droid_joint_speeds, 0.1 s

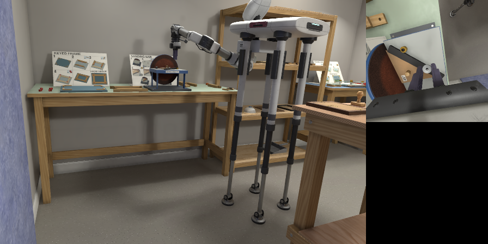R joints -81 112 78 79 69 105 102, 673 331 1076, 0 -1 -100, -97 26 0, 22. Torso joints 569. Base. Camera -1113 1621 1111, 76 -60 -25, -61 -79 5

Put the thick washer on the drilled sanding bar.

[0.07, 0.05, 0.30, -0.71, 0.06, -0.01, 0.70, 1.00, -0.009, 0.000, 0.000, 0.00]
